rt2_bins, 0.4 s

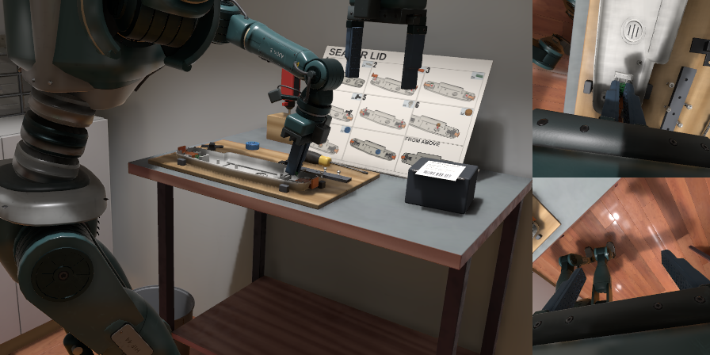R 347 -332 289, 0 0 -100, 0 -100 0, 110. L 430 -8 51, -11 25 -96, 91 41 0, 8. Base. Camera -222 -956 384, 50 81 -30, 86 -51 4

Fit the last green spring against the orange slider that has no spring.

0 128 128 128 128 128 128 0 128 130 121 130 128 128 236 128 128 128
